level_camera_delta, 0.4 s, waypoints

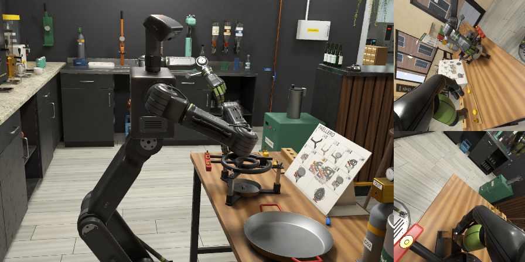R 153 588 1693, 8 99 -15, -6 16 99, 3, tips 14 39 124, 19 51 124, 4 61 125, -13 60 121, -28 54 109. L 139 423 2044, 42 90 4, -31 10 95, 26, tips 16 -26 125, 24 -67 125, 6 -67 125, -10 -40 66, -21 -39 60. Base. Camera 734, 1 28 96, 100 -5 0

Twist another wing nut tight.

R502502506504559491497t505528486i501487495m500490496r500495498l500501500 L500500500500500500501t500501500i500500500m500500501r500499499l500500500 B500500500
